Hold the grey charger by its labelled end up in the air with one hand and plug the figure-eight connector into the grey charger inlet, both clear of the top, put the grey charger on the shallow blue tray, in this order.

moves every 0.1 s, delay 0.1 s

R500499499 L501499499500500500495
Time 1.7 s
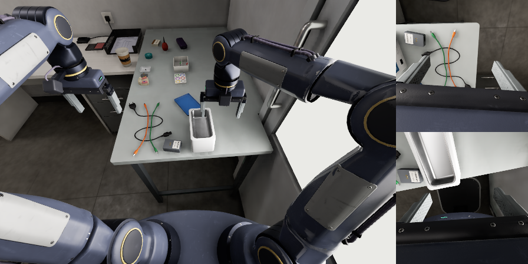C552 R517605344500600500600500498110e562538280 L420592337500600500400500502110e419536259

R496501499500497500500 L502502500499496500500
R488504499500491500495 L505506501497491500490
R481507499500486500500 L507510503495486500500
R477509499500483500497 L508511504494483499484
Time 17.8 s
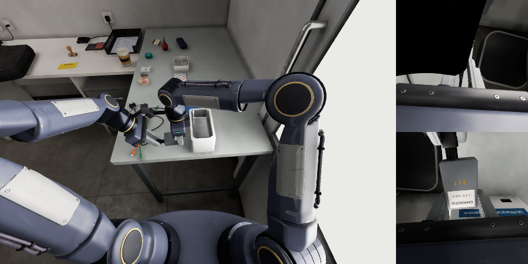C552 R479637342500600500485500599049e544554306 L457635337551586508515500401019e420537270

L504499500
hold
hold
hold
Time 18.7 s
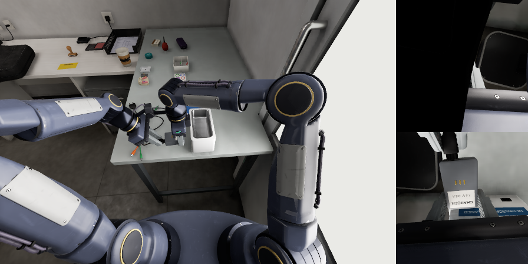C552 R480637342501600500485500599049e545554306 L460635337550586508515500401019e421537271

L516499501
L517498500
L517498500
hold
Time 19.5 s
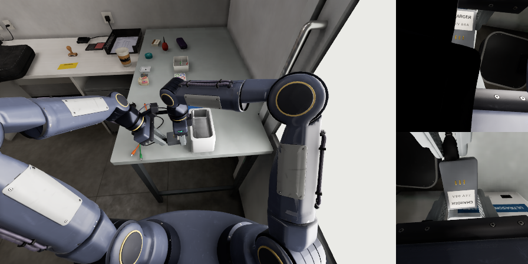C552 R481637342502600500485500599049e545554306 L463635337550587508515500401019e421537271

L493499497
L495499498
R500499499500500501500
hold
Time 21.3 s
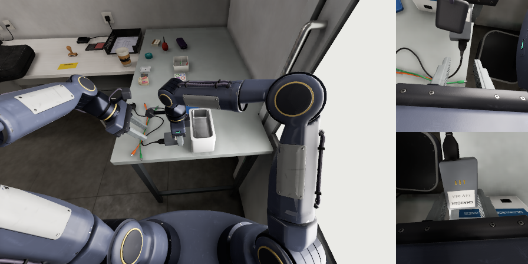C552 R479637342500600500485500599049e545554306 L447617335551585508515500401040e419536260

L491488498
hold
hold
L501499499
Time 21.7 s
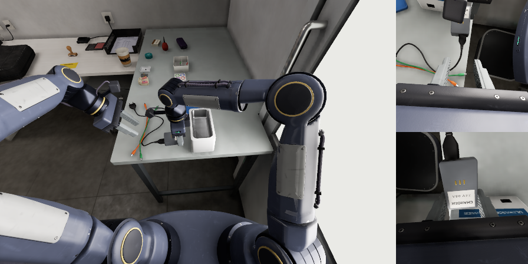C552 R479637342500600500485500599049e545554306 L444613335551585507515500401040e419536256

R499499505500503500500
R496500516500508501500
R493500527500513502500
R491501534500517502500
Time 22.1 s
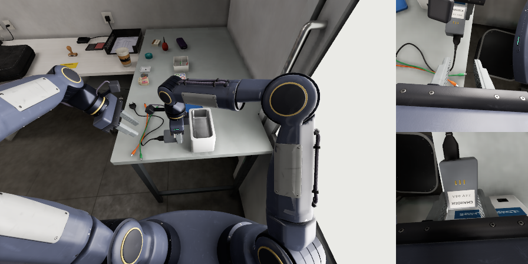C552 R478637346499600500492500600049e543555308 L444612335551585507515500401040e419536257

R490500536501518502500
R490501538501519502500
R492500538502519502500
R496501537502518502500
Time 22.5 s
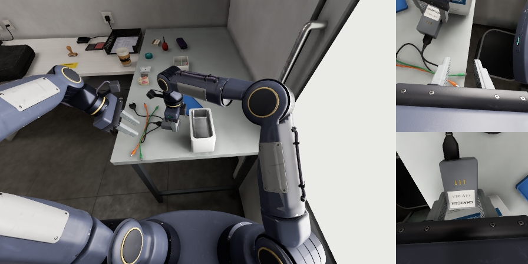C552 R473638362497600501518500598049e536562313 L444612335551585508515500401040e419536256

R499501535502518502500
R504501535501519502500
R508502535501519502500
R513502533502518502500
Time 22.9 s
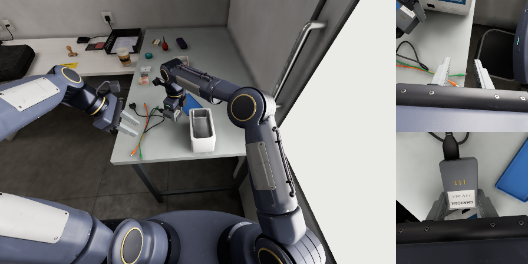C552 R474639378495600503546499589049e529572318 L444613334551585508515500401040e419536256

R517502532502518501500
R522502532502518501500
R524503532502518501500
R525503532502518501500
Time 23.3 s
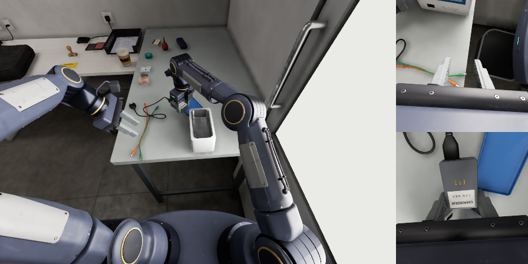C552 R482640392495600507567498574049e527580322 L444612334551585508515500401040e419536256

R523506529502518501500
R520512525502516501500
R515518518501511500500
R507522508501505500500
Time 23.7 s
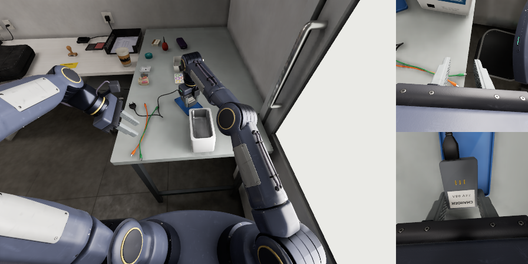C552 R489644402496599510581498558049e525589325 L444612334551585508515500401040e419536256

R502519501
hold
R501502499
hold
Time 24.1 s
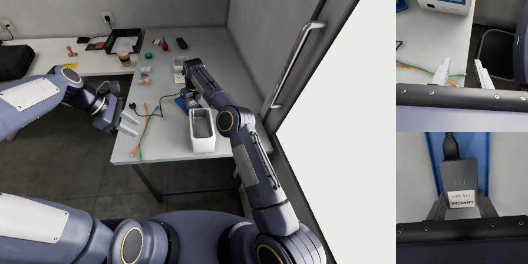C552 R490651403496599510582497557049e525593326 L444612334551585507515500401040e419536256

hold
R501504498
R501508498
R501510499
R501507499
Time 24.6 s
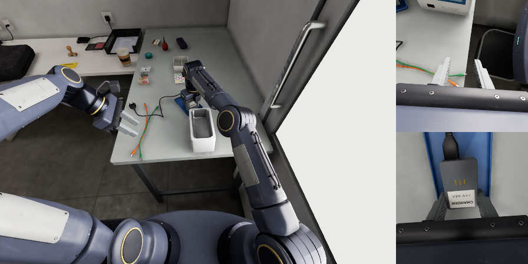C552 R490653403496599510582497556049e526593326 L444612334551585507515500401040e419536256

hold
R501500499
hold
hold
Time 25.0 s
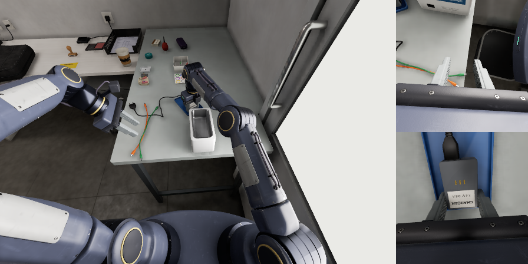C552 R490654403496599510582498557049e526593327 L444612334551585507515500401040e419536256

R501500499500500500511
hold
hold
hold
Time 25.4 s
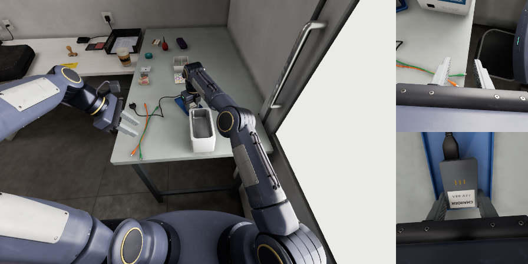C552 R490655403496599510582498557049e526594327 L444613334551585507515500401040e419536256

hold
R501499499501500500500
R501496499
R501484499
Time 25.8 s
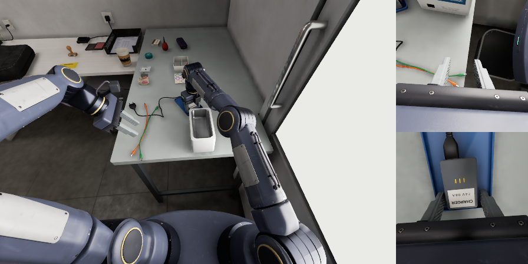C552 R490654403496599510582497557060e526593327 L444612334551585507515500401040e419536256

R501469498
R502457495
R506453492500500500506
R511454486
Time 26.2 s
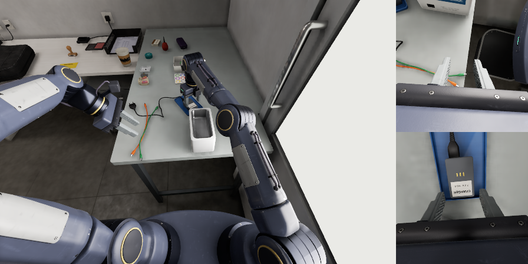C552 R491639402496599511582497557060e525589325 L444612334551585507515500401040e419536256

R515456480500500500510
R517462477e530458487
R515470479
R509482486
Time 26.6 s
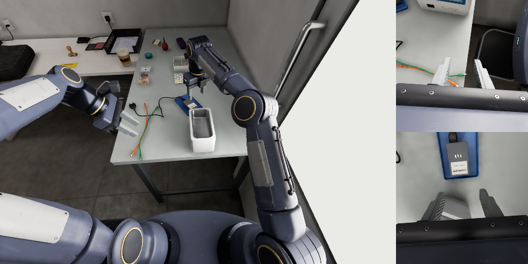C552 R496625396496599511582497557060e533574321 L444612334551585507515500401040e419536256

hold
hold
hold
hold
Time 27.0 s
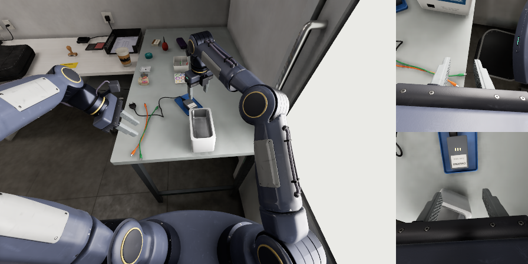C552 R497622393496599510582497557070e537570318 L444612334551585507515500401040e419536256

hold
L500505498500506503500
L499511497500512505497
L498515496500516506500
L497517495500517507500
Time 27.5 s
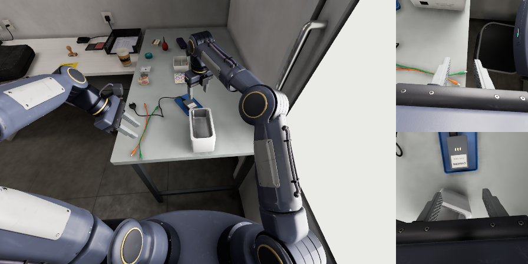C552 R497622393496599510582497557070e537570318 L443616334548588502504500400040e419536259

L497517495500518508500
L497518496501519508500
L496517497502518507500
L496517497502518507497
